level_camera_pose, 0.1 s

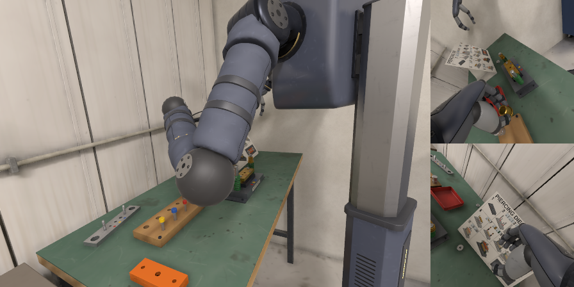R 211 93 1107, 0 100 1, -98 0 21, 39, tips 15 20 124, 21 74 125, 4 74 126, -12 75 122, -28 76 109. L -54 215 673, 0 100 -1, -48 -1 -88, 15, tips 15 -30 124, 21 -61 126, 4 -61 126, -13 -55 121, -28 -57 110. Base. Camera 1206, -2 21 98, 100 8 0
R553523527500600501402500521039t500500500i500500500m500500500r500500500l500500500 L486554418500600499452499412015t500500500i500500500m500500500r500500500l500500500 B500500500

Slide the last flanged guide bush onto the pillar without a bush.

L497551426500600500442500418001t500490497i500506498m500504498
